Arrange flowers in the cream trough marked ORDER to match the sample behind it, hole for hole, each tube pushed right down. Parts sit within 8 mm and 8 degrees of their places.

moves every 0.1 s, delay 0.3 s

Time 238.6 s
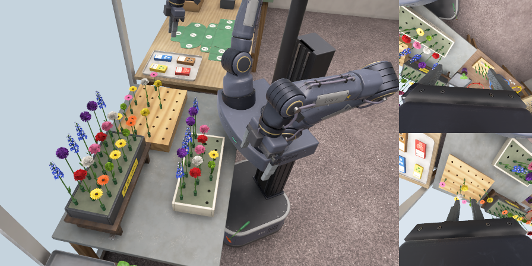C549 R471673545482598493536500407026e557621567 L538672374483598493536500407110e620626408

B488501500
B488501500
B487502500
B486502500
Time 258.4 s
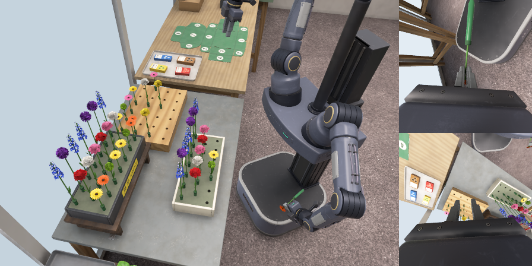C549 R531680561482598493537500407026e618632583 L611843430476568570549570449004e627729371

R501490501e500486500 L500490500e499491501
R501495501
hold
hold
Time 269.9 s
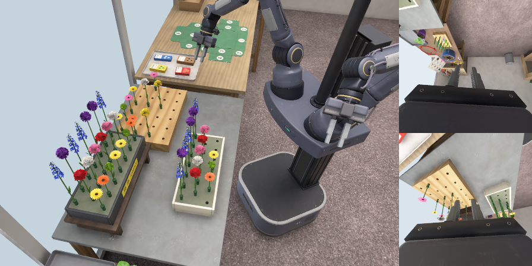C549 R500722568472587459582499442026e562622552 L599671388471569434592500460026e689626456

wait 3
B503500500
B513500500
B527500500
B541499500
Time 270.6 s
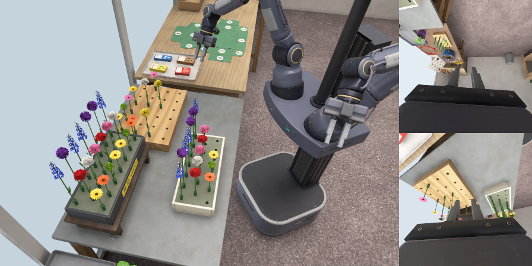C549 R500722568472587459582499442026e563622552 L599671388471569434592500460026e689626456

B552499500
B560499500
B563499500
B565499500
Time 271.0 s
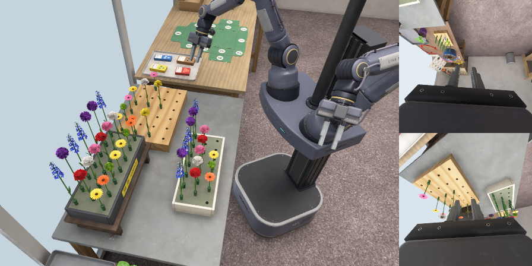C549 R492722565472587459582500442026e554622549 L591671385471569434592500460026e680626452

B562499500
B555500500
B545500500
B534500500
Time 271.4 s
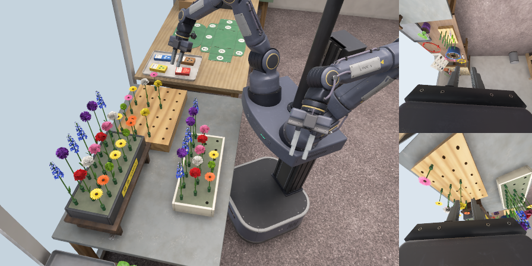C549 R467722556472587459582499442026e530622540 L566671376471569434592500460026e656626443

B520499500
hold
hold
hold
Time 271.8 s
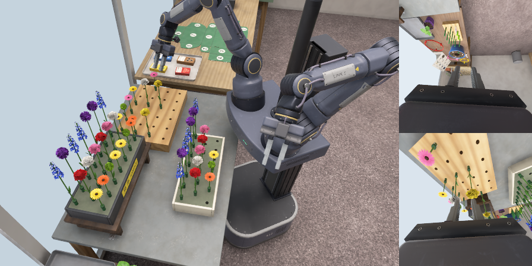C549 R448722549472587459582499442026e512622533 L548671369471569434592500460026e638627436

hold
hold
hold
hold
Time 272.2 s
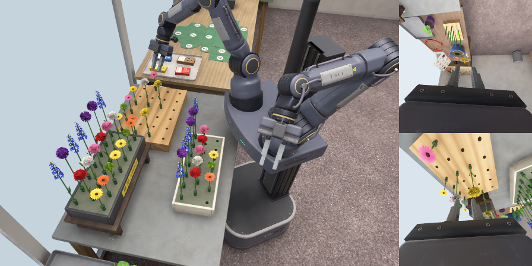C549 R448722549472587459582499442026e510622533 L547671369471569434592500460026e636627436

hold
R498499500497500501500
R493499501494500503500
R484501503488501506500
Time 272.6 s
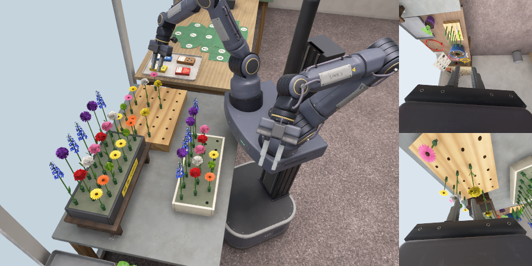C549 R447722548472587459582499442026e510622533 L546671368471569434592500460026e636626436

R476503505483501508500
R465511509479499511500
R457519512479497513500
R455530514483493512500
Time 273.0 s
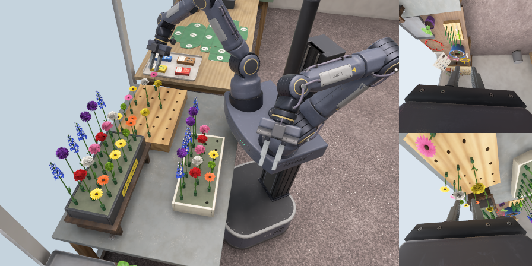C549 R443722549467580450581497442026e506624535 L546671368471569434592500460026e636626436

R458536513489489509500e455568527
R465539510496485506500e463568521
R472540507500483504500e472566517
R480540504505481502500e479561512
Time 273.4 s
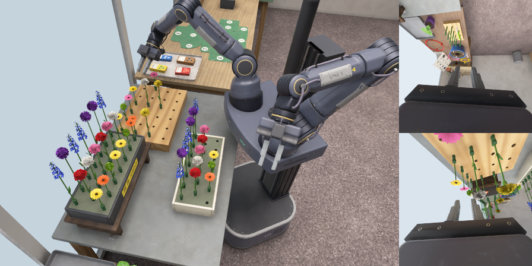C549 R426732554461558429586496449026e488643548 L546671369471569434592500460026e636626436

R488543502508479500500
R497544497509479499500
R504544494509480499500
R505533492507487500500
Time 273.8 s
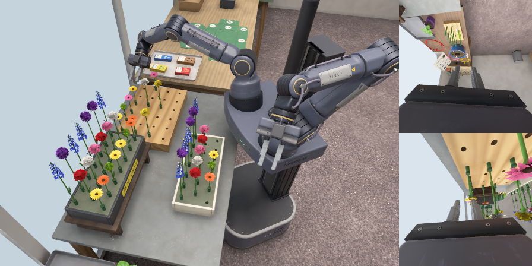C549 R414750557481559422597500476026e474676556 L546671369471569434592500460026e636626436

R504519491504493500500
R502508494
hold
hold
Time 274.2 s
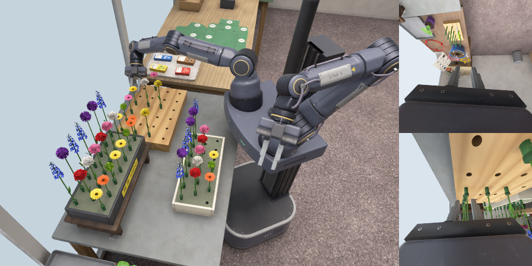C549 R415764555497566425600500496026e472689556 L546671369471569434592500460026e636626436

hold
R501498499
hold
hold
hold
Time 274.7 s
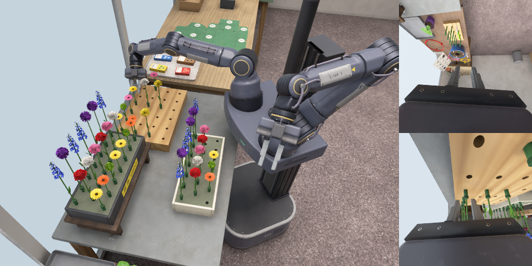C549 R415766554498567426600500497026e472690555 L546671369471569434592500460026e636626436

R502506492
R502513483
R501518477
R501518478500500500490
R501514483
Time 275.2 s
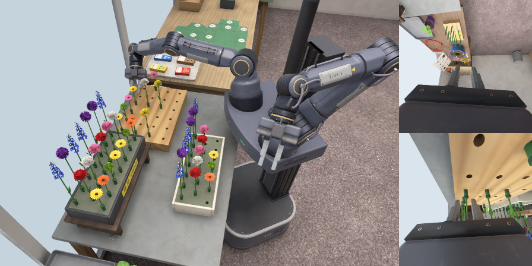C549 R415766553498567426600500497026e472690555 L546671369471569434592500460026e636626436

R501508490e497505492
R501502496
hold
hold
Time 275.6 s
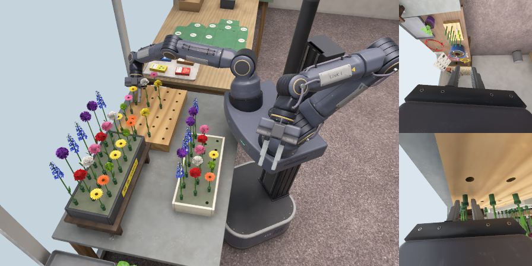C549 R415774545498567426600500497026e470692550 L546671368471569434592500460026e636626436

hold
hold
R501499500500500500497
hold
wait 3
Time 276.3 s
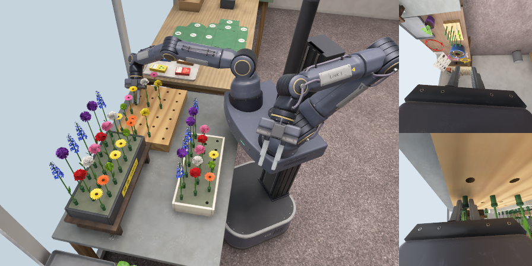C549 R415775544498567426600500497016e470692549 L546671369471569434592500460026e636626436

hold
R501494499
R501486499
R501476499
R501468500
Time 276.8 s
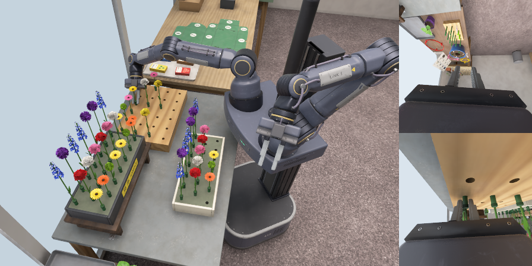C549 R415775544498567426600500497014e470692549 L546671369471569434592500460026e636626436

R501468500
R501474500
R501485499
R501492499
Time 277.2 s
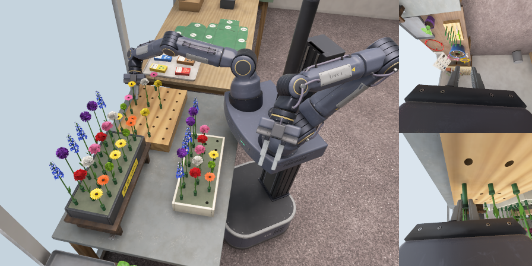C549 R415763544498567426600500497013e470683548 L546671369471569434592500460026e636626436

hold
hold
hold
R502493500
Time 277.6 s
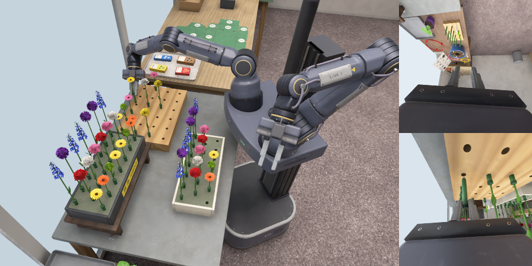C549 R415759544498567426600500497013e471680547 L546671368471569434592500460026e636626436

R502484499
R502469496500499501500e503479492
R503457492500497501500e505472488
R507450485500497500500
R513450478500498500500
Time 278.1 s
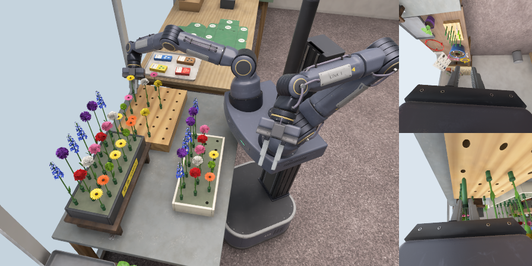C549 R415755543498567426600500497013e471678547 L546671369471569434592500460026e636626436

R521459470500501500500
R528472464500504500500e522451473
R534487461500507500500e524455472
R536498460500510500500
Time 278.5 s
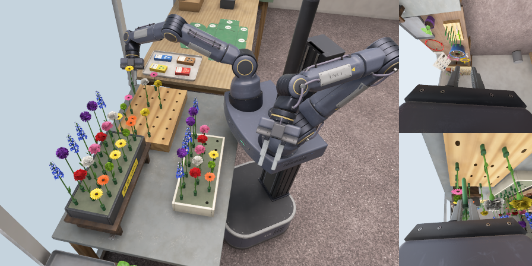C549 R420735535499567426600501499013e476657539 L546671369471569434592500460026e636626436

R538507461500513499500
R539512461500515499500
R539517463500515500500e522477487
R540521464500515500500e517483488
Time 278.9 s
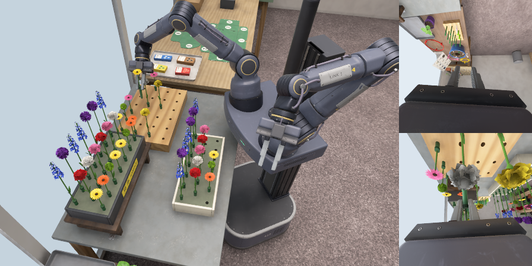C549 R432732521491567426599501488013e484644531 L546671368471569434592500460026e636626436

R538524469500513499500e510491491
R534523474500510499500e503498493
R525519482500507500500
R517513488500505500500
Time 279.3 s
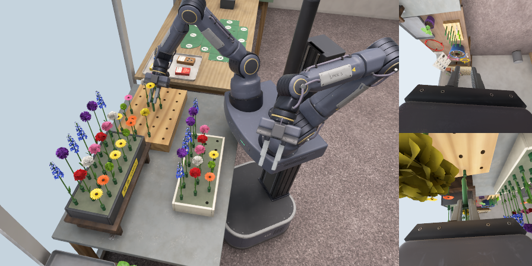C549 R447740505475567430594501467013e494633525 L546671368471569434592500460026e636626436

R508506495
hold
hold
hold
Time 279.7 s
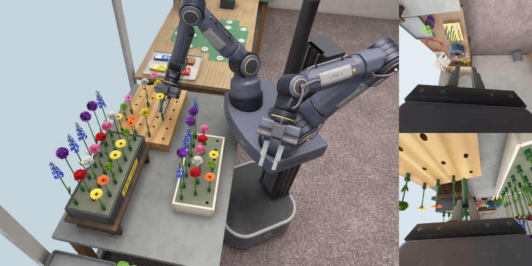C549 R456747498468567433591500458013e494633523 L546671368471569434592500460026e636626436

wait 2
B499500500
B498501500
B496501500
B494501500
B493502500
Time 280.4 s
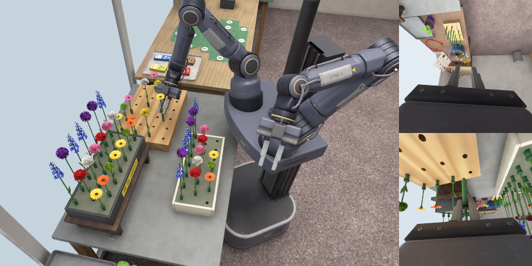C549 R456747498469567432591500458013e494633523 L546671368471569434592500460026e636626436

B492502500
B491502500
B490502500
B490503500
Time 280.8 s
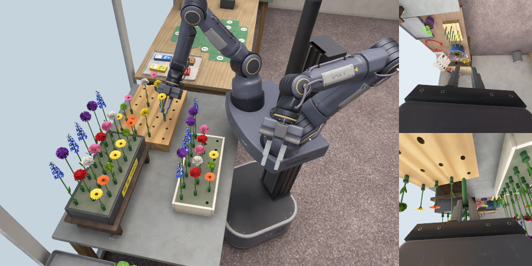C549 R458747499469567432591500458013e496633523 L548671369471569434592500460026e638626436

B489503500
B489503500
B490502500
B491502500
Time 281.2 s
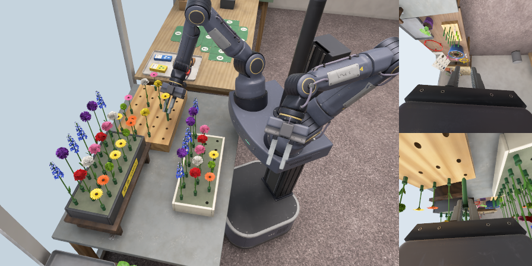C549 R462747499469567432591500458013e500633524 L552671369471569434592500460026e642626436

B492502500
B493502500
B494502500
B496501500
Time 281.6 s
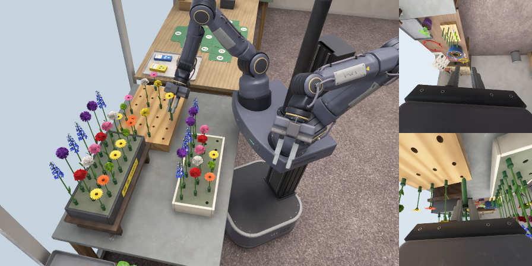C549 R467747500469567432591500458013e504633524 L557671370471569434592500460026e646626437

B497501500
B497501500
B489503500
B475506500
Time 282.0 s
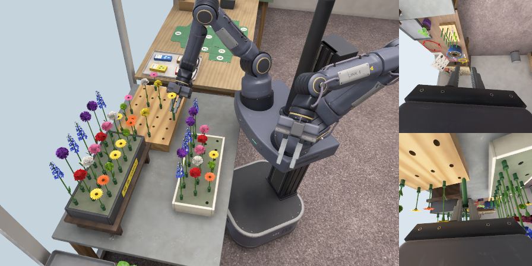C549 R469747500469567432591500458013e507633524 L559671370471569434592500460026e649626437

B460510500
B448513500
B443514500
B444514500
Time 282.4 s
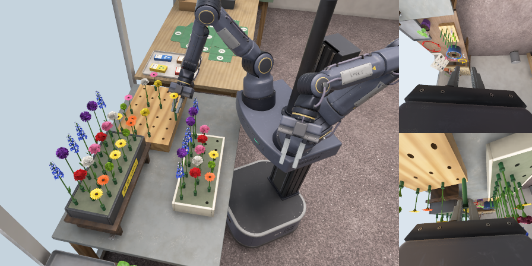C549 R473747500469567432591500458013e511633525 L563671370472569434592499460026e654627438

B452512500
B462510500
B476506500
hold
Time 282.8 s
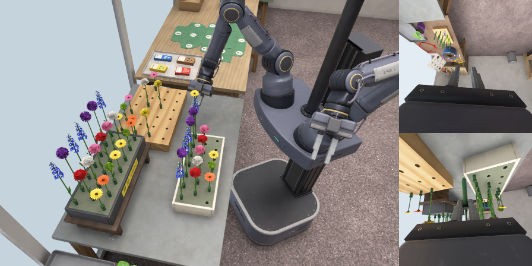C549 R497746504469567432591500458013e534633528 L588671374471569434592500460026e677627441

hold
hold
hold
hold
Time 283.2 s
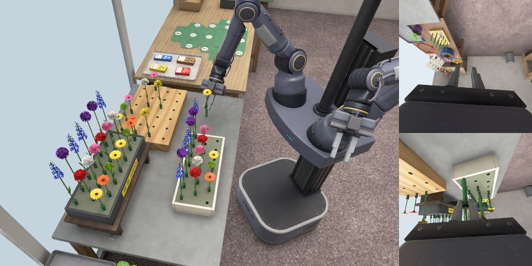C549 R509746505468567432591501458013e545633529 L599671375471569434592500460026e688626442

hold
hold
hold
R502493498500501500500
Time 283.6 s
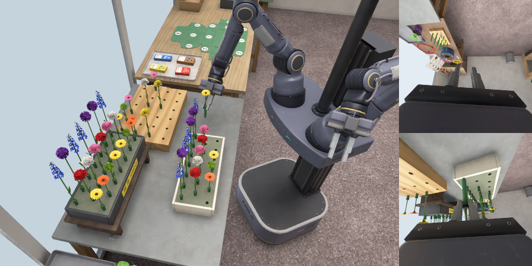C549 R507747505469567432591500458013e545633529 L598671375471569434592500460026e687626442

R504485494500502500500
R507471488500504500500
R509460483500505500500
R511452479500507500500
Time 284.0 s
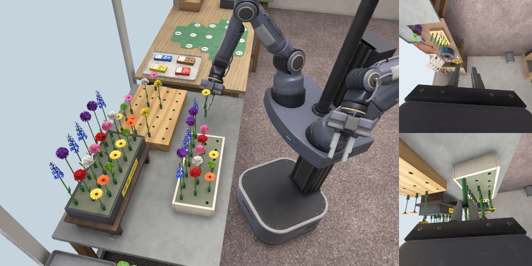C549 R508745504468567433590500457013e546633530 L597671375471569434592500460026e687626442

R513449477500507500500
R514450475500508500500
R513454474500508500500
R512461473499508500500
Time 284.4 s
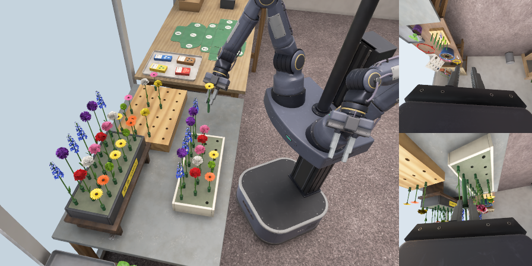C549 R511729497463567436587500450013e563621533 L598671375471569434592500460026e687626442

R510469474500509500500
R508478476500508500500
R507484476500508500500
R506490477499508500500
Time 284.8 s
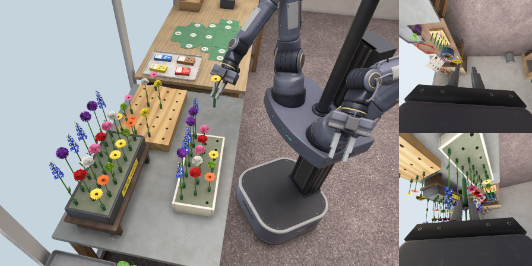C549 R516711486456567440581500441013e585615549 L598671375471569434592500460026e687626442

R506495477500507500500
R505500478500506500500
R505505479500506500500
R503512479499505500500
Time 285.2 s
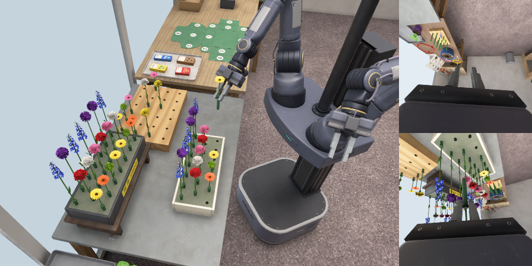C549 R519706477449567446573500432013e589615552 L598671375471569434592500460026e687626442

R503518478499504500500
R502529476500503500500
R501539475500502500500
R499548477
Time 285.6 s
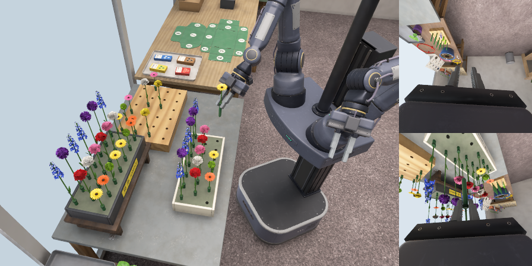C549 R520709468445567450568500427013e584614545 L598671375471569434592500460026e687626442

R498551480
R496555484
R495555487499499500500
R494553491e452545473
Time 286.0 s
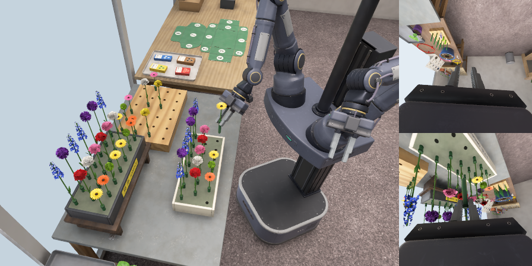C549 R520726458444567451566501425013e567619529 L598671375471569434592500460026e687626442

R494548494500499500500
R496537497
R499523499500499500500
R501509500
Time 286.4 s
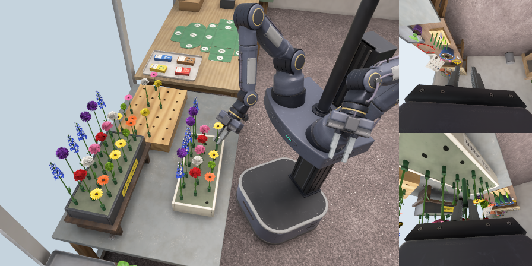C549 R517751452445567450567500426013e542639511 L598671375471569434592500460026e687627442

R501503501
hold
hold
hold
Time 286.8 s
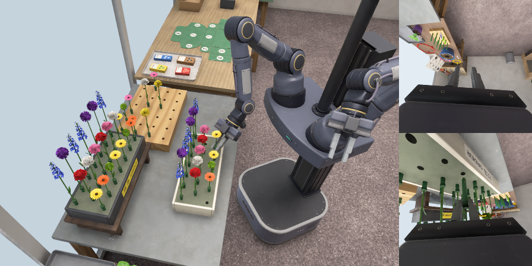C549 R517757452445567450567500426013e538645509 L598671375471569434592500460026e687627442

hold
hold
R500499501
hold
hold
R501499501
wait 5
R500502501
R500506500500500501500
R500514500
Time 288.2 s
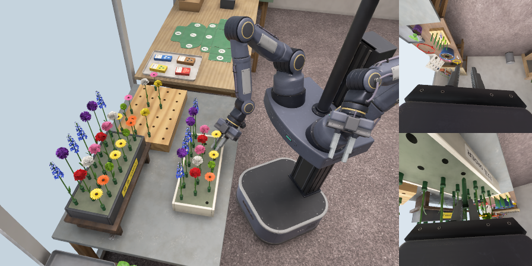C549 R517757452445567450567500426013e538645509 L598671375471569434592500460026e687626442

R500520500
R500525501
R501526501
R501523501
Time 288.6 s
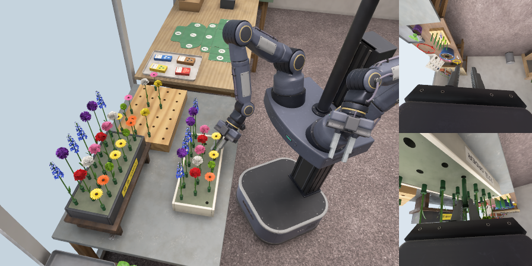C549 R517761452445567450567500426013e537648507 L598671375471569434592500460026e687626442

R501519501
R500513501
R501507501501500500512
hold
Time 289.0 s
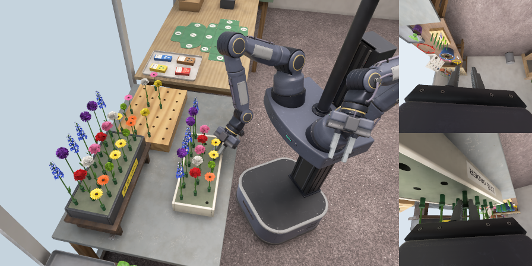C549 R516771451445567450567500426013e532658504 L598671375471569434592500460026e687627442

hold
hold
hold
hold
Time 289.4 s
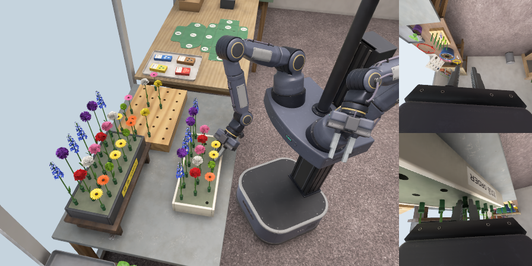C549 R517774451445567450567501426014e531662502 L598671375471569434592500460026e687626442

hold
hold
hold
hold
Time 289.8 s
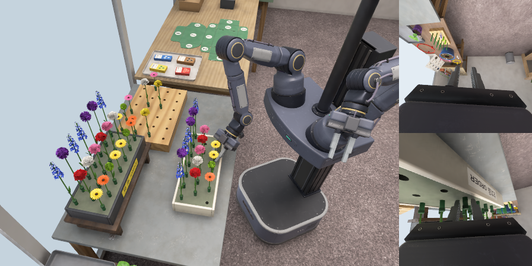C549 R517774452445567450567501426025e531662502 L598671375471569434592500460026e687626442

R501498501
R504494505
R509489509
R517480516
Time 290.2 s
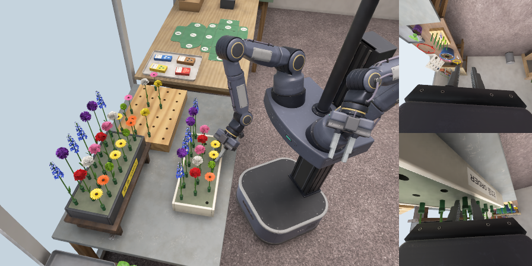C549 R517774452445567450567501426025e531662502 L598671375471569434592500460026e687626442

R522473522
R515475531500501500500
R502484537501503500500
R487493546501506499500
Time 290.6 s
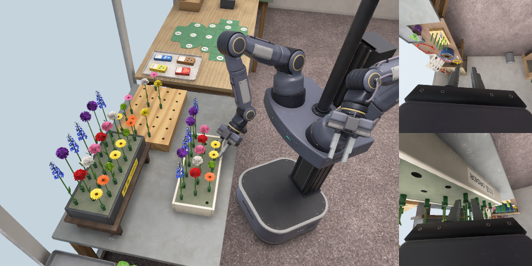C549 R521768456445567450567501426025e532658504 L597671375471569434592500460026e687626442

R477499550502507499500
R470503553502508499500
R468503550502508499500e497496542
R463503548502509499500e500496540
